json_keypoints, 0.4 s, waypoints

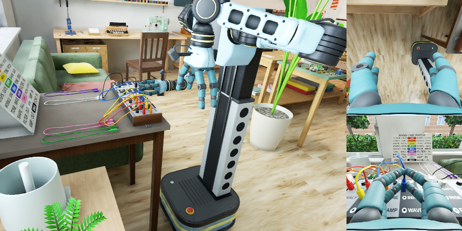R 341 -178 105, 100 0 0, 0 -100 0, 0, tips 19 -6 132, 19 8 132, -19 9 131, -19 -12 130. L 367 363 291, 0 0 -100, 0 -100 0, 112, tips 19 66 131, 19 -66 131, -19 -66 131, -19 66 131. Base. Camera 699 867 525, -42 -79 -46, -90 43 8
{"right": {"points": [221.2, -178.3, 105.6, 341.2, -168.3, 105.3, 341.3, -188.3, 105.4], "thumb": [18.7, -6.1, 131.7], "index": [18.6, 7.6, 131.9], "middle": [-18.6, 9.5, 130.7], "ring": [-18.6, -12.0, 130.3]}, "left": {"points": [367.6, 363.0, 410.8, 367.4, 297.0, 290.9, 367.3, 428.7, 290.8], "thumb": [18.6, 66.1, 131.0], "index": [18.6, -66.1, 131.0], "middle": [-18.6, -66.1, 131.0], "ring": [-18.6, 66.1, 131.0]}, "base": [0.0, 0.0, 0.000]}

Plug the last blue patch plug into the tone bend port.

{"right": {"points": [221.2, -178.4, 105.7, 341.2, -168.4, 105.4, 341.2, -188.4, 105.5], "thumb": [18.8, 17.4, 118.0], "index": [18.6, -25.7, 110.1], "middle": [-18.6, -20.1, 111.9], "ring": [-18.6, 16.0, 114.1]}, "left": {"points": [367.7, 362.9, 410.8, 367.5, 296.9, 290.8, 367.5, 428.6, 290.7]}, "base": [-0.1, -0.1, 0.000]}
